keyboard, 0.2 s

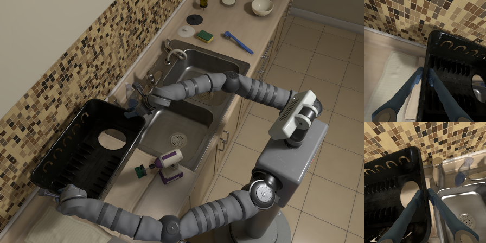R -288 1232 869, -67 72 20, 43 15 89, 12. L -527 1234 476, -52 75 39, 41 -18 89, 10. Camera 1526, -3 83 55, 100 4 0

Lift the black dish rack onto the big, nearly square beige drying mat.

R> a9 f48 s2 x12 L> a9 f47 s2 x10
